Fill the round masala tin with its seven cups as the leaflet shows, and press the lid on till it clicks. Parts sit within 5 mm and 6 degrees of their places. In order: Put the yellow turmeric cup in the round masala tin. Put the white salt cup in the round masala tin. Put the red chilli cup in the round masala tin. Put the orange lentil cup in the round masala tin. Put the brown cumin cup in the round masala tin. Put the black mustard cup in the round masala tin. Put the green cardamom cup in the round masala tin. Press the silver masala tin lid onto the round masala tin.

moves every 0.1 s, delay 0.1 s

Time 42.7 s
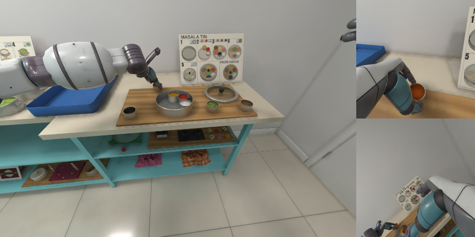C541 R583510313421532552554495584119t521486652i530630654m506630655e660578198 L470585423542587527554500416034t521480653i521406655m509446593e369538318

L500493500t501492499i502511498m500501496
L500485500
L500473499t501489499i501510499m500500496
L501465497m500500496e501485500
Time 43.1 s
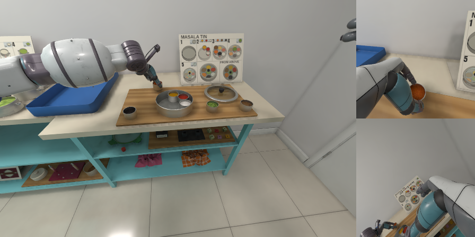C541 R583510313421532552554495584119t521486652i530630654m506630655e660578198 L470580422542587527554500416032t521480653i522409654m509446589e369537317

L503467489m500500496
L506477478m500500496
L510490464500499500500t501492499i501509499m500500496
L513496454t501494499i501507499m500500496
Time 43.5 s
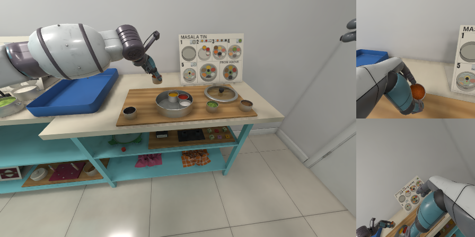C541 R583510313421532552554495584119t521486652i530630654m506630655e660578198 L473570411542586528555500416032t521479653i522408655m509446583e367533316

L514500448499499501500t501495499i501506499m500499497e492497493
L514501447499499501500t501496499i501505499m500499499e495495495
L515501447499499500500t500495499m500499501e498495497
L515503447499499500500t501491499i501508499m500500501
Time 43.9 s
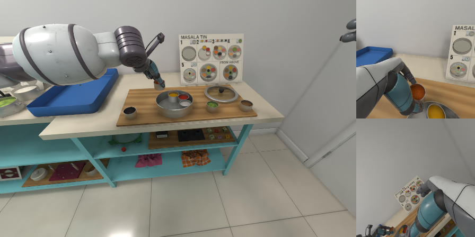C541 R583510313421532552554495584119t521486652i530630654m506630655e660578198 L479570390541586529557500418033t521480653i522408655m509445581e364532313

L515501450499499500500t501489499i501509499m500499499
L513502453m500499498
L510502464499499501500i501510498m500499498e505497504
L506502477m500500498e504495503
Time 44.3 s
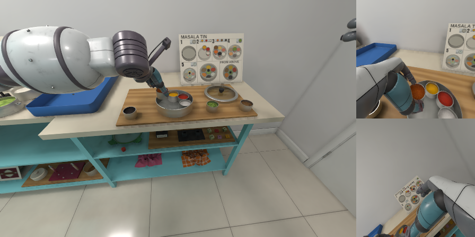C541 R583510313421532552554495584119t521486652i530630654m506630655e660578198 L483570374541586530558501418033t522479653i522408655m509444580e365532314

L503501490
hold
L501500500
hold
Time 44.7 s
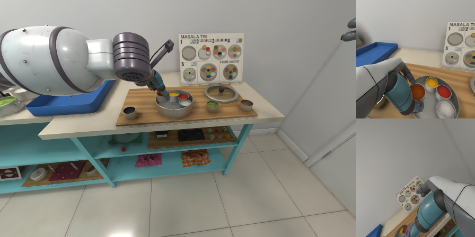C541 R583510313421532552554495584119t521486652i530630654m506630655e660578198 L484570371540587529558500418033t522479653i522409654m509444579e366530314

hold
hold
L499502500
L499505500
L500510500
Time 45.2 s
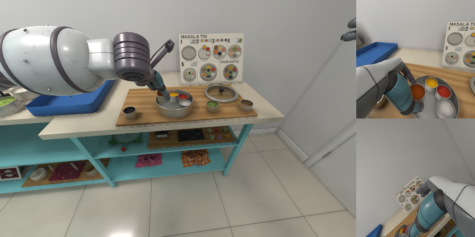C541 R583510313421532552554495584119t521486652i530630654m506630655e660578198 L484571371540587529558500418033t522479653i522409654m509444579e365531314

L500514500
L500518500
L500519500
L500519500
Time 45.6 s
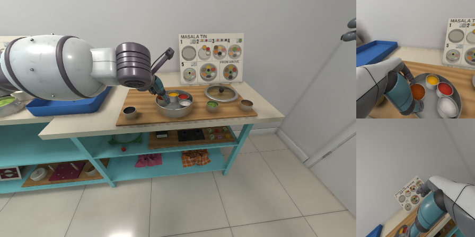C541 R583510313421532552554495584119t521486652i530630654m506630655e660578198 L484577371540587529558500418033t522479653i522409654m509444579e365534314

L500516500
L500512500e500502500
L500508500
hold
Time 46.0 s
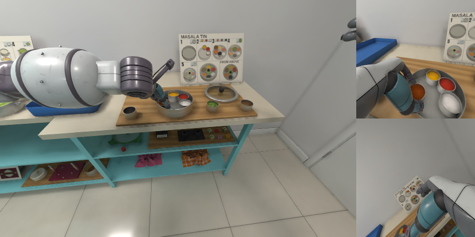C541 R583510313421532552554495584119t521486652i530630654m506630655e660578198 L484584371540587529558500418033t522479653i522409654m509444579e365536315

hold
hold
Lt500495500i500505500
Lt500499500i500500501
